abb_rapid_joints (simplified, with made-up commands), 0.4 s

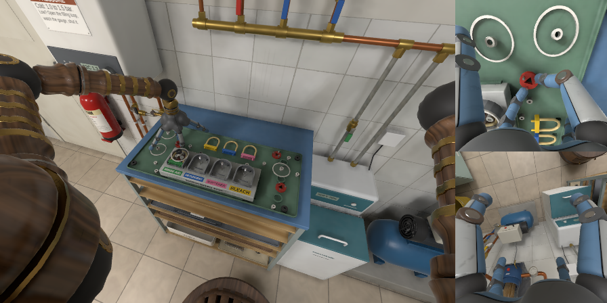R joints 1 96 83 95 -96 -96 -130, 516 -705 260, 0 0 -100, 84 54 0, 195, tips 0 -110 179, 109 0 179, 0 109 179, -109 0 179. L joints 61 99 -117 95 -82 63 74, 672 463 29, 0 0 -100, 72 69 0, 28, tips 0 24 178, 139 0 163, 0 -24 178, -143 0 160. Torso joints 346. Base. Camera 112 25 708, 63 21 -75, 32 -95 0
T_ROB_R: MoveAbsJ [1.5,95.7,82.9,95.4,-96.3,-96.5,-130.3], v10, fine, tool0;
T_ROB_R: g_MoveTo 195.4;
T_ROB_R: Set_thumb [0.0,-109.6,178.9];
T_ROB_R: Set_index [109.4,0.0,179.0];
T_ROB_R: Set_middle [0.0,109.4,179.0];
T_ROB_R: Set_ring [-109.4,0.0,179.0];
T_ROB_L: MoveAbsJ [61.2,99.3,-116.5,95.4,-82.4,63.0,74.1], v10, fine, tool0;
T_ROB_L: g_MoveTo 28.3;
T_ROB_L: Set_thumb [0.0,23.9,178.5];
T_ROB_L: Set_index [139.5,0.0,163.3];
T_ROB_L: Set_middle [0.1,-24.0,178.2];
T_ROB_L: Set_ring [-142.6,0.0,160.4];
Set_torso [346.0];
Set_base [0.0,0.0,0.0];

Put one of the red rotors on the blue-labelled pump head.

T_ROB_L: MoveAbsJ [61.8,101.1,-115.0,96.5,-80.9,64.3,72.6], v80, fine, tool0;
T_ROB_L: g_MoveTo 12.6;
T_ROB_L: Set_thumb [0.0,15.0,173.4];
T_ROB_L: Set_index [131.0,0.0,170.2];
T_ROB_L: Set_middle [0.0,-10.3,171.1];
T_ROB_L: Set_ring [-129.9,0.0,169.6];
Set_base [-0.1,0.2,0.0];
